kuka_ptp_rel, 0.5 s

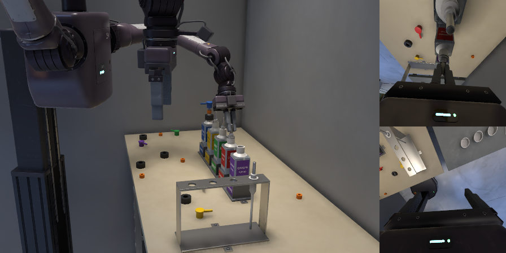R joints 4 136 3 115 -74 44 120, 376 -400 450, 0 0 -100, 0 -100 0, 110. L joints 97 56 -113 96 -47 18 62, 541 192 222, 15 -47 -87, 95 30 0, 8. Torso joints 820. Base. Camera 489 -1134 634, -7 95 -29, 100 8 1

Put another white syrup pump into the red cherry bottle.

R: PTP_REL {A1 -0.07, A2 0.03, A3 0.05, A4 -0.04, A5 0.02, A6 0.02, A7 0.02}
L: PTP_REL {A1 -0.42, A2 -0.02, A3 -0.07, A4 -0.23, A5 0.37, A6 -0.09, A7 -0.28}
L: GRIP(25.7)
